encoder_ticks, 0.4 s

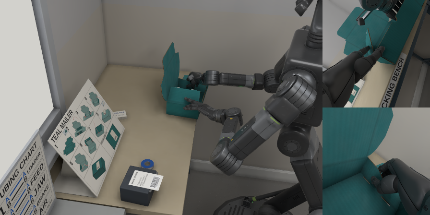R joints 17 21 -27 90 -26 -72 87, 536 -302 850, 38 -9 -92, 57 -76 32, 0, tips 25 53 118, 23 63 128, 3 52 125, -12 48 121, -28 50 109. L joints 32 19 -87 103 -38 -70 66, 407 -31 859, 62 8 -78, -71 48 -51, 46, tips 70 -88 86, 27 -143 98, 6 -155 100, -13 -114 119, -32 -103 103. Torso joints 386. Base. Camera 19 1269 1901, 32 -74 -59, -92 -40 1
2241,2291,1746,3070,1753,1226,3035,0,25,53,118,23,63,128,3,52,125,-12,48,121,-28,50,109,2416,2269,1057,3216,1614,1254,2796,46,70,-88,86,27,-143,98,6,-155,100,-13,-114,119,-32,-103,103,386,0,0,2048

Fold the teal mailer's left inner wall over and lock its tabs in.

2243,2286,1740,3035,1769,1242,3032,0,20,73,106,19,34,116,4,43,120,-12,49,121,-28,50,109,2477,2331,1049,3210,1729,1450,2836,45,69,-89,85,34,-145,95,6,-155,100,-13,-114,119,-32,-103,103,386,0,0,2048
